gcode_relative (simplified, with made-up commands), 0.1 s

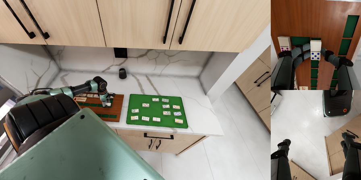R 228 -271 119, 0 -10 -99, 5 99 -10, 126, tips 0 -75 146, 12 74 147, -12 74 147. L 332 528 50, 0 -1 -100, -82 -58 0, 23, tips 0 19 145, 12 -21 146, -12 -20 147. Base. Head 40 50. Camera 110 52 783, 49 42 -76, 64 -77 0

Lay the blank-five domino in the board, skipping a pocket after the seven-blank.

T2 G91 G1 X-0.2 Y-0.5 Z0.4 A0.0 B0.0 C0.0 S7.9
